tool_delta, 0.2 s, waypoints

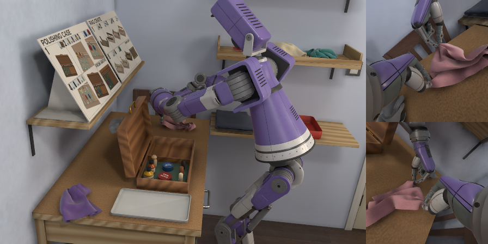R 13 749 1920, -9 100 -2, -98 -9 -16, 0, tips 16 40 123, 18 55 124, 7 45 62, -10 43 56. L -79 784 1840, 0 100 6, -5 6 -100, 0, tips 16 -40 123, 19 -54 124, 6 -45 63, -10 -43 56. Base. Camera 826, 2 39 92, 100 -5 0

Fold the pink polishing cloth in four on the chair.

R500500500t501515494i502486494m500500500r500500500 L507510489501500495500t502485494i501516493m500501501r500501501 B500500500
